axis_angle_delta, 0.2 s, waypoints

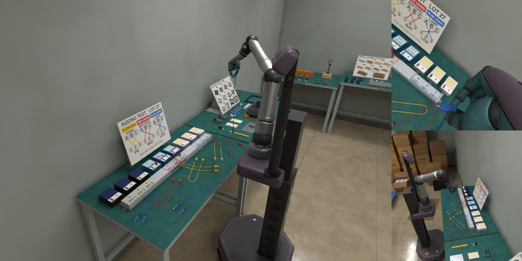R 378 -270 566, -14 11 -98, 98 16 -12, 0, tips 17 38 124, 16 59 125, 7 45 62, -10 44 56, -22 42 50. Base. Camera -279 1302 1040, 46 -75 -47, -85 -52 0

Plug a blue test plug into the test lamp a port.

position: 0.0 0.0 0.0; thumb: 0.1 1.3 -0.5; index: 0.2 -1.3 -0.5; middle: 0.0 0.0 0.0; ring: 0.0 -0.1 0.0; little: 0.1 0.0 0.1
base: 0.0 0.0 0.0
